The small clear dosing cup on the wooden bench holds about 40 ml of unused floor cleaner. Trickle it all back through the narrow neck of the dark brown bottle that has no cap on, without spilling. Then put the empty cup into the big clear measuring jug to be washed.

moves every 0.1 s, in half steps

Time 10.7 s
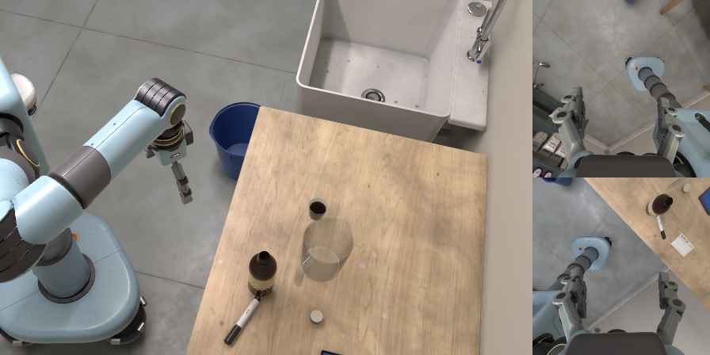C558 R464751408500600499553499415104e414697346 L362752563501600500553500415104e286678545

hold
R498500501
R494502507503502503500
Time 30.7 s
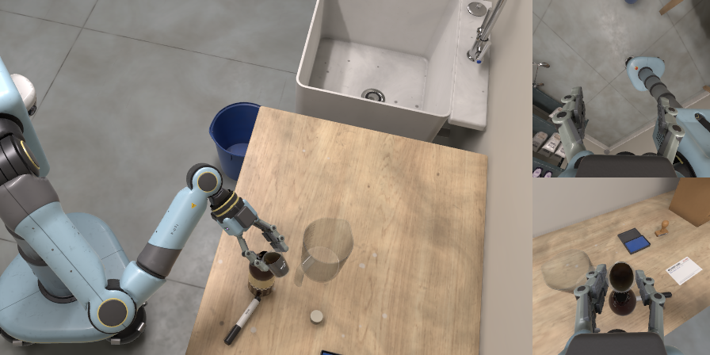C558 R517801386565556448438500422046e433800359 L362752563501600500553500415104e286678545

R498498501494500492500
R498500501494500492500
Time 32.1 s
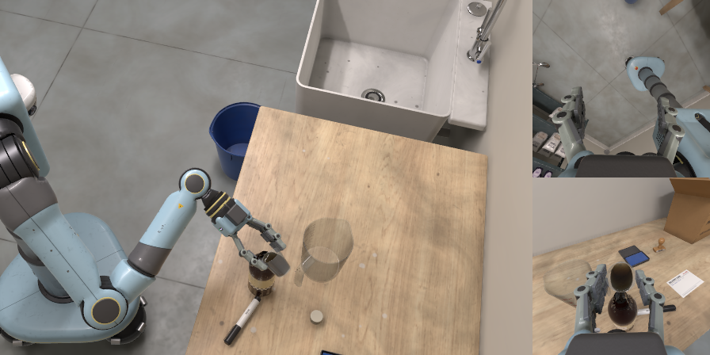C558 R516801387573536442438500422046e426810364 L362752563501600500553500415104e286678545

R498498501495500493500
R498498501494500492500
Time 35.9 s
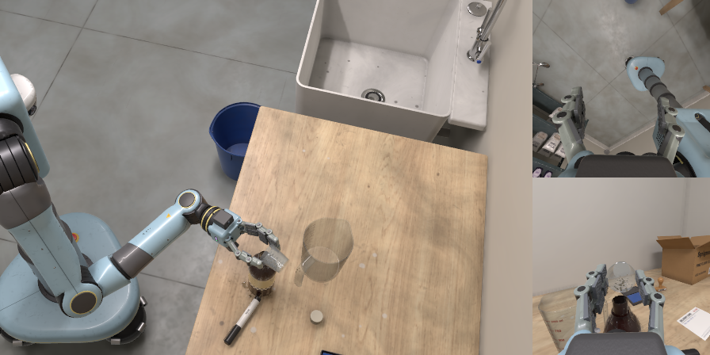C558 R514800388576476440438500422046e408825376 L362752563501600500553500415104e286678545

R496498502488500488500
R496498502490500487500
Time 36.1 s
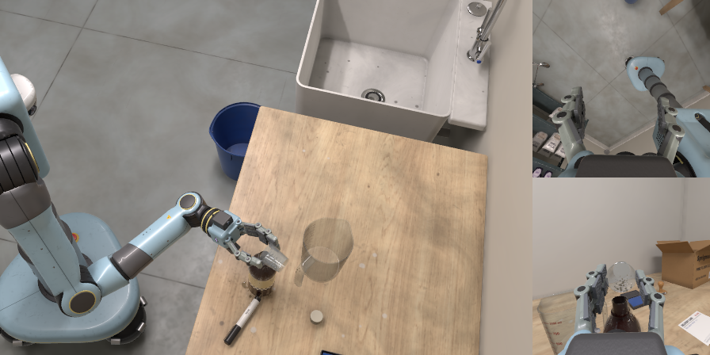C558 R514800389575470441438500422046e407826376 L362752563501600500553500415104e286678545

R496498502490500487500
R496500502490500487500
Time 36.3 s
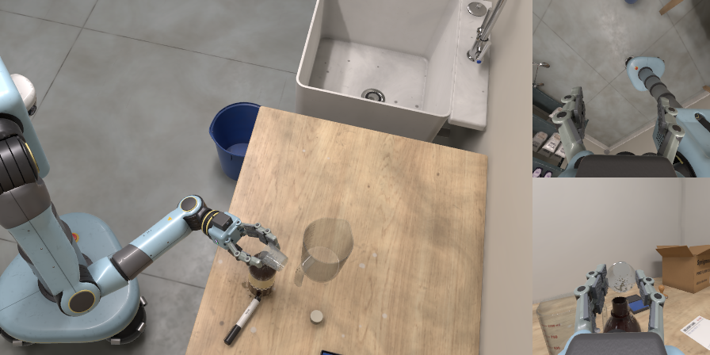C558 R514800389573465442438500422046e407826377 L362752563501600500553500415104e286678545

R496500502491500489500
R499500503492500492500
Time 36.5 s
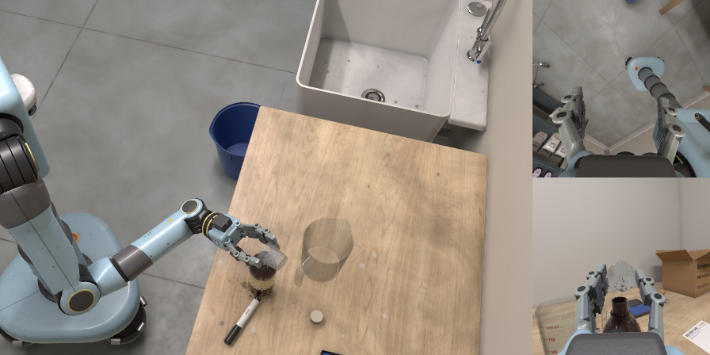C558 R513800389572460443438500422046e406826377 L362752563501600500553500415104e286678545

hold
hold
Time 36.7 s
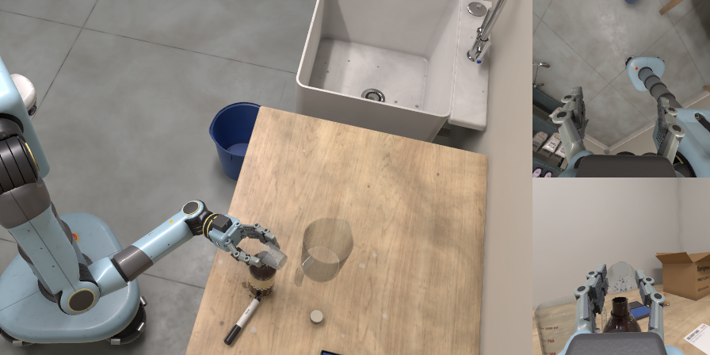C558 R513800389571458444438499422046e406827378 L362752563501600500553500415104e286678545

hold
hold
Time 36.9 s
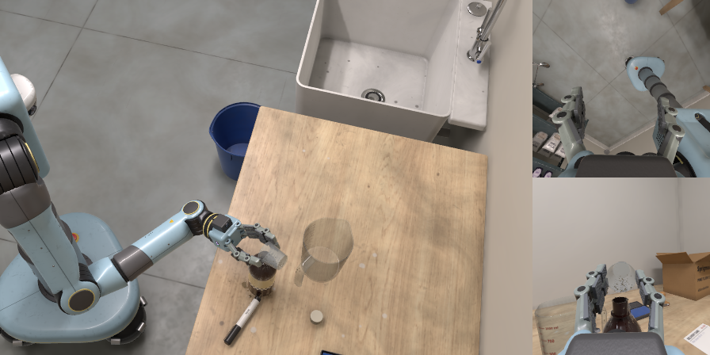C558 R513800389571458444438499422046e406827378 L362752563501600500553500415104e286678545

hold
R499498498503500503500
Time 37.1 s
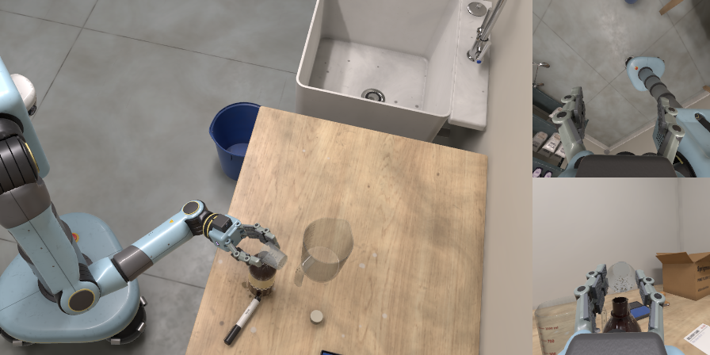C558 R513800389571458444438499422046e406827378 L362752563501600500553500415104e286678545

R501498497508500508500
R503496497513500514500
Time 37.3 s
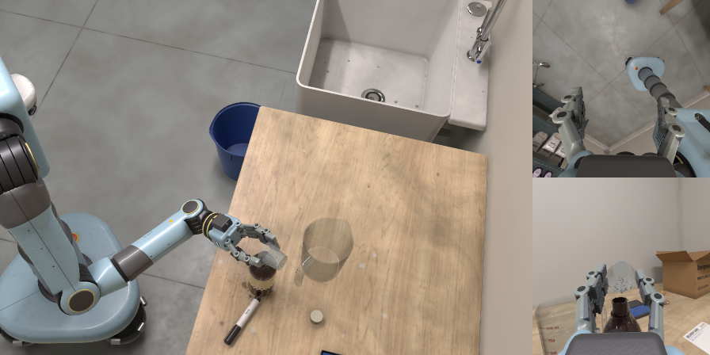C558 R513800389572461443438500422046e406826377 L362752563501600500553500415104e286678545

R503496497515500520500
R505494496520500526500
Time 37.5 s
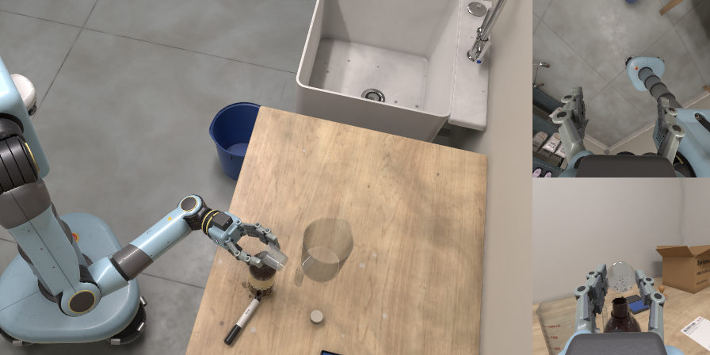C558 R514800389574469441438500422046e407826376 L362752563501600500553500415104e286678545

R506494493524500529500
R507492495526498530500
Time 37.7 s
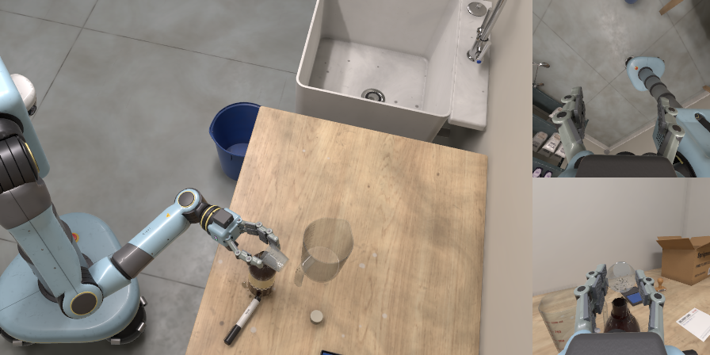C558 R514799388577481439438500422046e409824374 L362752563501600500553500415104e286678545

R507494495526498530500
R507492495527500532500
